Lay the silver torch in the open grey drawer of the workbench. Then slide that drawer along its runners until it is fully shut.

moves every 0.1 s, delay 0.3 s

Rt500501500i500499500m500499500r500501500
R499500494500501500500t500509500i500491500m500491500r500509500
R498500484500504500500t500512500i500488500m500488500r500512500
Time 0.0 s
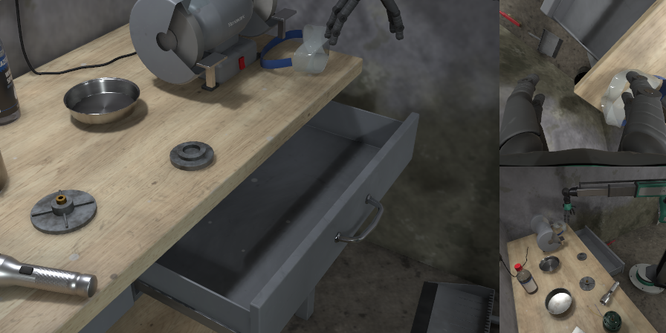C536 R562632563500600500401500483126t518426647i518574647m482574647r482426647e571571540

R496500472501506501500t500511500i500489500m500489500r500511500
R494500464502508501500t500508499i500490499m500490499r500510499
R491500457503510502500t500506500i500489500m500489500r500511500
R487500453505512503500t500505500i500489500m500489500r500511500
R484499450506513504500t500506500i500488500m500488500r500512500
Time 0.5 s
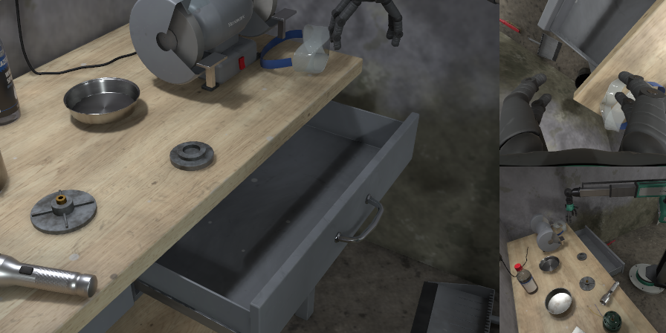C536 R560632554499600501401499490106t518439647i518561647m482561647r482439647e571571533

R481498450506513505500t500507500i500490500m500490500r500510500
R479497452506513507500t500508500i500496500m500496500r500504500
R477497454506513508500t500508500i500497500m500497500r500503500
R475496454506513508500t500501500i500493499m500493499r500507499
R473496455505513509500t500514499i500473495m500473495r500527495
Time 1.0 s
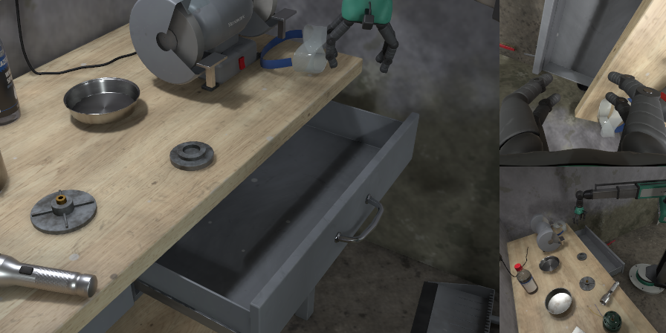C536 R552631528494599512401492513080t518449647i518545647m482545647r482455647e569571502

R472495456504513510500t500503500i500501500m500501500r500499500
R472495457503513510500t500506499i500498500m500498500r500502500
R470495458502513510500t500497500i500514502m500514502r500486502
R469496459500512510500t500498500
R468497460498512510500
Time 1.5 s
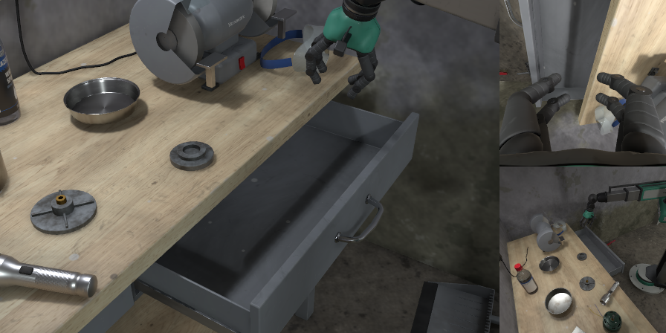C536 R538629503482595525410474536057t518460647i518533646m482533646r482467646e565571471

R468497461496513509500
R467499461495513508500
R465499461494512507500
R465500462493512507500
R465500463492513507500
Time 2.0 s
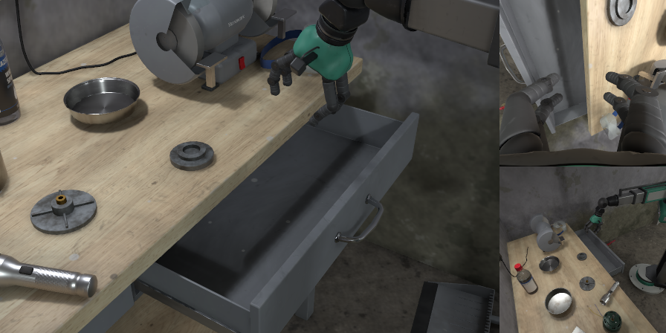C536 R519627478472592528429461559069t518457646i518543647m482543647r482457647e554571444

R464500464492513506500
R463500464493512506500
R463500464493512505500
R463500464492512505500
R462500465492512505500
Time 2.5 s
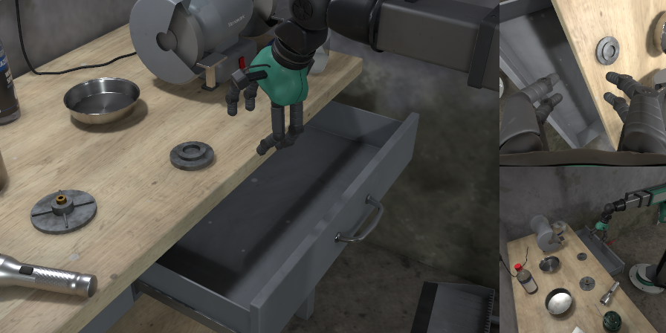C536 R501627459468592523448462577069t518457646i518543647m482543647r482457647e543571432

R462500466492512505500
R461500466492512505500
R461499466492512505500
R461499466492512505500
R461500467492512504500
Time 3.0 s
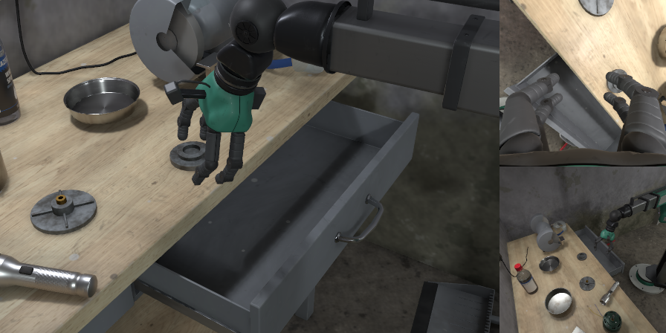C536 R480627439464592518471471591069t518457646i518543647m482543647r482457647e526571418

R460500467492512503500
R460500467492511503500
R460499467493511504500
R460499468493511504500
R463500471493510503500
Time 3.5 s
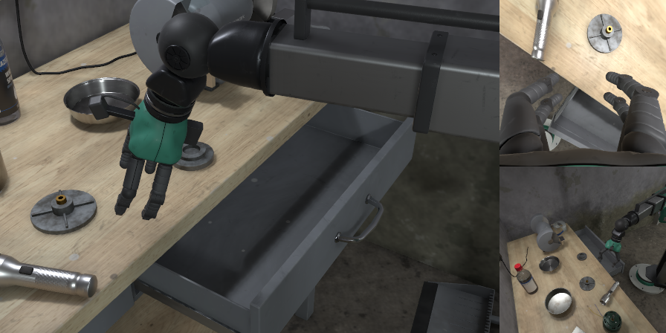C536 R458627420462591513495484599069t518457646i518543647m482543647r482457647e508571405

R467500475494508502500
R474499480495506502500
R480499484496505501500
R486499489497503501500
R491500494498502501500
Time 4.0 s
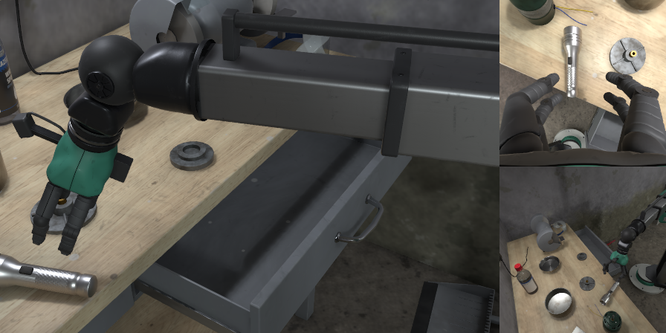C536 R439627404459591510514496599069t518457646i518543647m482543647r482457647e489571393

R496500497
R498500498
hold
hold
hold
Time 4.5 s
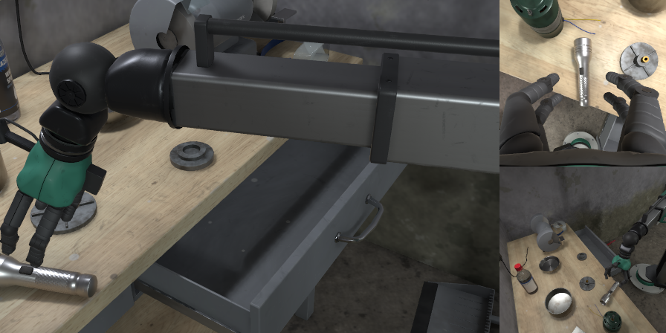C536 R433626399458591508519500598069t518457646i518543647m482543647r482457647e483571389

R500502500
R500508500e500508500
R500517500e499516500
R500524500e498521500
R500528500e496523501
R500528500e497522501
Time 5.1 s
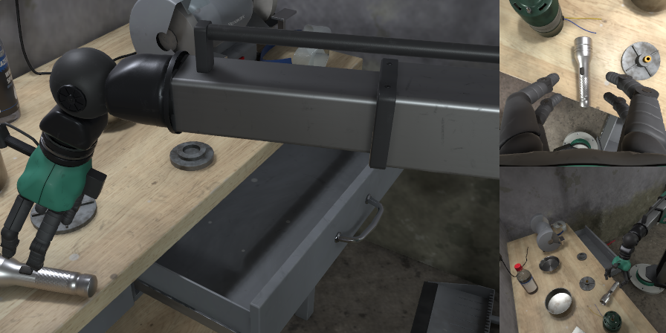C536 R433629399458591508519500598069t518457646i518543647m482543647r482457647e483572389

R500528500e497522500
R500527500e499522500
R500524500e501522500
R500518500e504520499
hold
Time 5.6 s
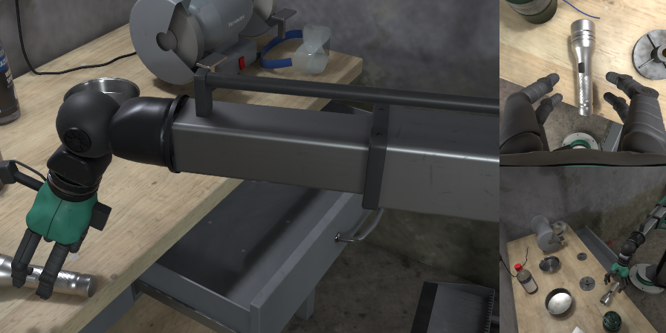C536 R433642399460591507519500598069t518457646i518543647m482543647r482457647e482585389

hold
R500499500
hold
hold
R500501501t500505500i500495500m500495500r500505500
